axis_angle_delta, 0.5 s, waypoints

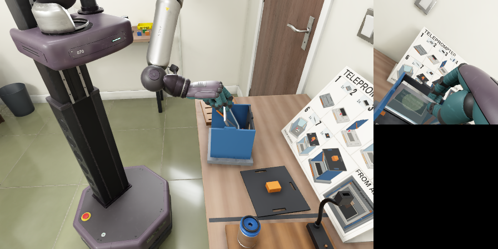R 473 214 174, 46 31 -84, 69 47 55, 0, tips 15 39 124, 22 54 125, 9 54 125, -9 40 61, -20 38 54. Base. Camera 767 -311 592, -51 59 -63, 78 63 -4

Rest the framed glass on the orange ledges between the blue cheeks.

position: -1.6 -1.1 -2.9; rotation: 0.51 -0.86 0.00 13.5; thumb: 0.4 3.0 -1.4; index: -0.2 -1.5 -0.7; middle: -0.4 -1.5 -0.8; ring: 0.0 0.0 0.0; little: 0.0 0.0 0.0
base: 0.0 0.0 0.0
